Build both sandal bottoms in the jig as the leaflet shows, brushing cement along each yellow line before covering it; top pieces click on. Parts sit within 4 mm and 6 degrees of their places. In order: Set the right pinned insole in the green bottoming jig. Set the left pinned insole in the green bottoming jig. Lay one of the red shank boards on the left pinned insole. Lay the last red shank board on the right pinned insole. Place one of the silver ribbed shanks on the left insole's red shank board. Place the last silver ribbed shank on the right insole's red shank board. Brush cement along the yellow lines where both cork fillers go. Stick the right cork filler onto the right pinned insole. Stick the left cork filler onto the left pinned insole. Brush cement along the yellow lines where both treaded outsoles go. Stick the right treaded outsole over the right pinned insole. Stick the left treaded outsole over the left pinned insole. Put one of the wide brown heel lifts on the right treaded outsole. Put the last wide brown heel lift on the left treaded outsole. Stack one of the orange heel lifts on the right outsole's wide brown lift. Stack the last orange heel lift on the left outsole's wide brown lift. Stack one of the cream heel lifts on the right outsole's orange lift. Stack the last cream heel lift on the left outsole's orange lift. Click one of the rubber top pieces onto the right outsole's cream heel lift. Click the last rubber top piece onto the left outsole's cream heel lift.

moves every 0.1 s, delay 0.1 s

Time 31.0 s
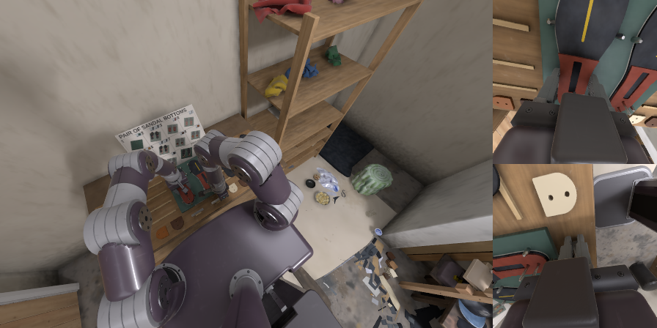C559 R467722328500600500555500417011e479597322 L414719337499600498583502556056e425600308

L501501501500499500509
hold
L501500501
hold
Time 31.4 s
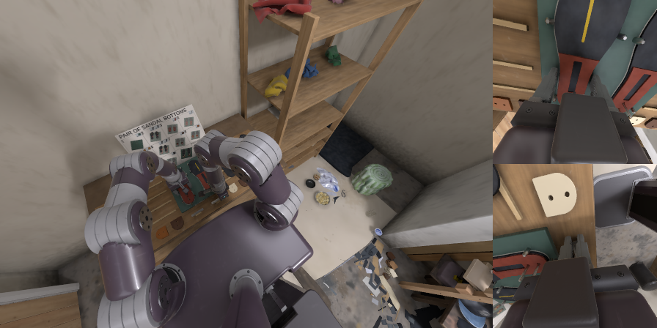C559 R467722328500600500555500417011e479597322 L414719337499600498582501557065e425600308

hold
hold
R502489501
R503478503500497500500 L501500501
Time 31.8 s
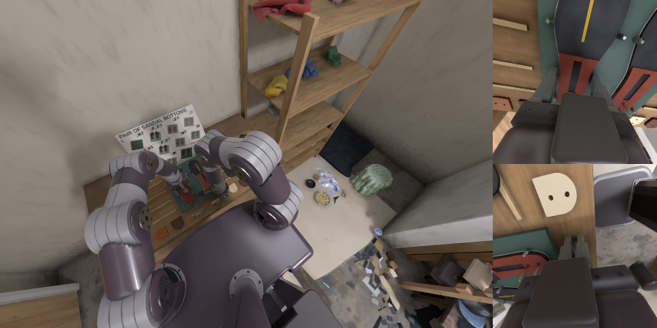C559 R467720328500600500555500417011e479596322 L414718337499600498582501557065e425600308

R503479508500483500500e490476507 L502491500500502500500e495498497
R501487513499467500500e495486506 L505481498500505500500
R497494519499457500500e501495505 L513472492500518500500e498484494
R492497526499454501500e502501505 L522469484500532500460
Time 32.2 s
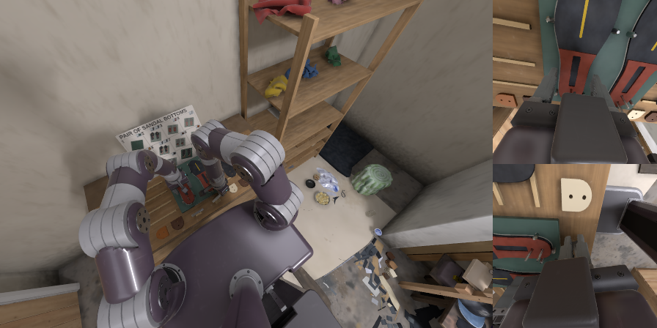C559 R467714332500600500578500438011e479590325 L415714336500600499585501552065e426597307

R483499533500454501500 L527471479500540500460
R475499538500456500500 L529477478500542500472
R469500541500458500500 L529489477499543500500
R464499543500460500500 L529498476499543499500
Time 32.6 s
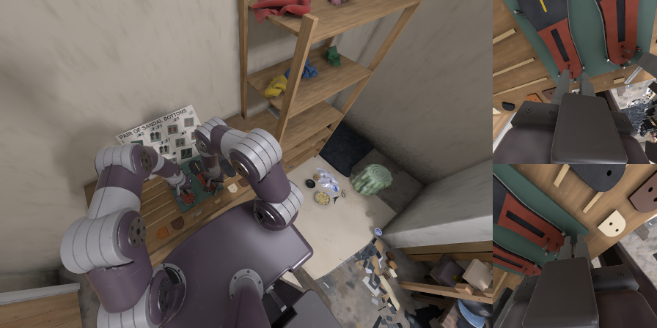C559 R457713348500600499600500505011e478593331 L427702327499600500600501491022e434581301

R464500541500464501500 L530508476498542499500
R467500537501468501500 L529516477499541500500
R474500529501476501500 L526519479499538500500
R482500520501484500500 L522518482499535500500
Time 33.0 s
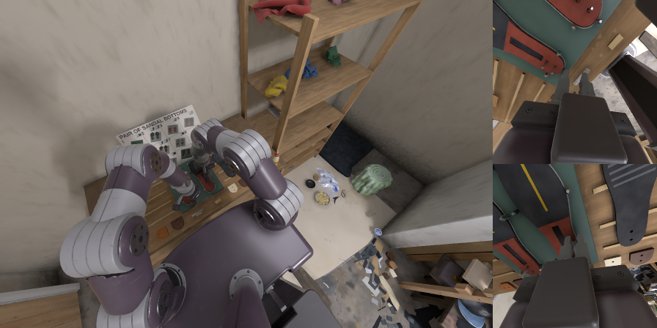C559 R444713362500600499589500546011e475599335 L437706318499600500581500442022e440581301

R491501510500492500500 L517515487499527499500
L512512491500518499500
R501501501500500501500 L507507495500508500500
hold
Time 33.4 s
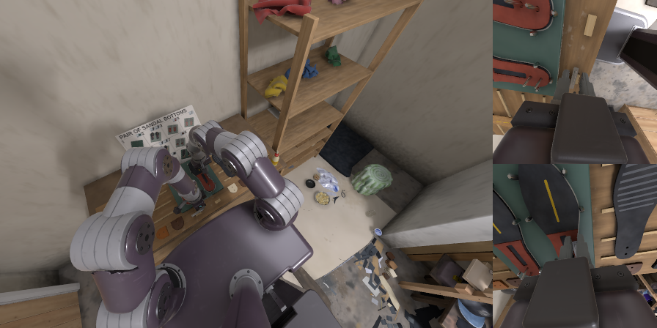C559 R441713366500600500583500555011e474602337 L443712312501600499556499417022e444586302

hold
hold
hold
hold
hold
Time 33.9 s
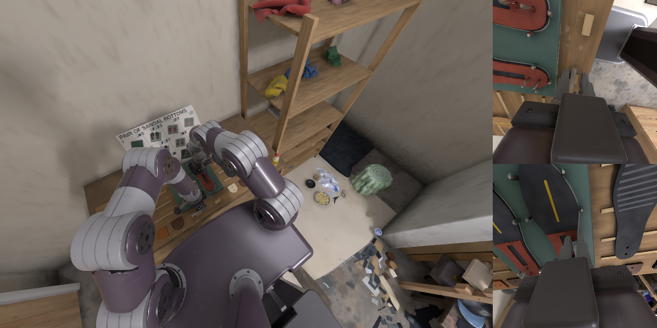C559 R441713366500600500583500555011e474602337 L443712312501600499557499418022e445586302

R500502501
hold
hold
hold
R495502497502499501500 L501509500500501501500
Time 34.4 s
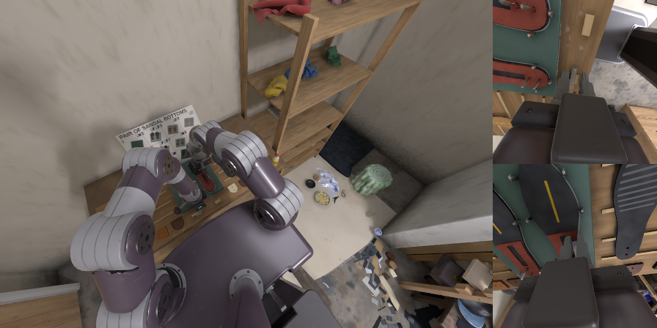C559 R441713366500600500583500555011e474603337 L443711312501600499557499418022e445586302

R489504494504499502500 L500518499
R487505492504499503500 L499524498
R489506494503500503500 L499523499e494522498
R494508496 L500519499
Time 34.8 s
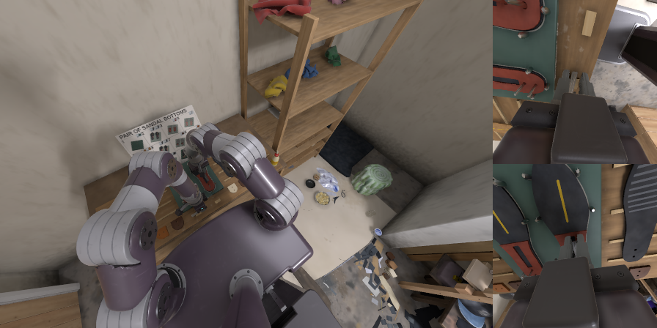C559 R436713363496600505583500556011e472602334 L442719311501600499556499417022e444593303

R499508499 L501514499
R500506501 L501507501
R502507501
R501505501
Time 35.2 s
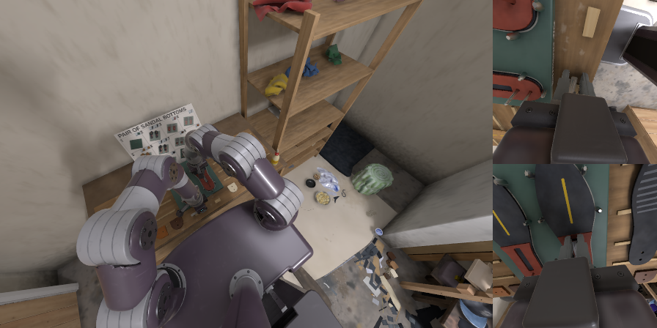C559 R435715362496600505583500556011e471603333 L442720311500600499556499417022e444595302

hold
hold
L501502500500500501478
hold
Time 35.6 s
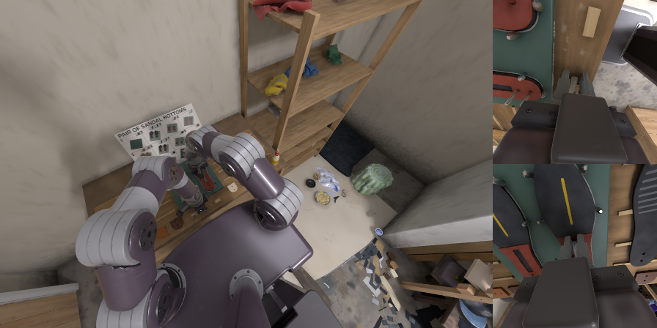C559 R435715363496600505583500556011e471603333 L442721311500600499556499417017e444595301

hold
hold
R501501501500500500510
hold
hold
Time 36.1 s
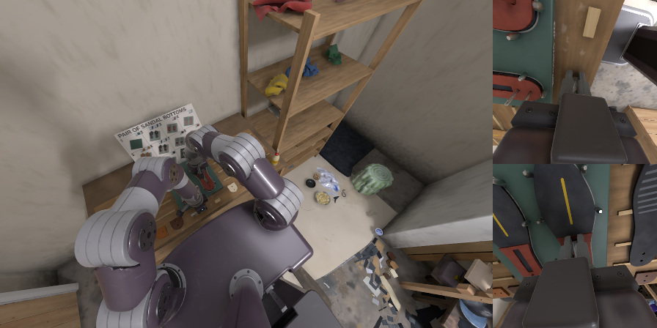C559 R435715363496600505583500556021e471603333 L442721311500600499556499417011e444595301

R501500500
hold
hold
R501502501 L501502500
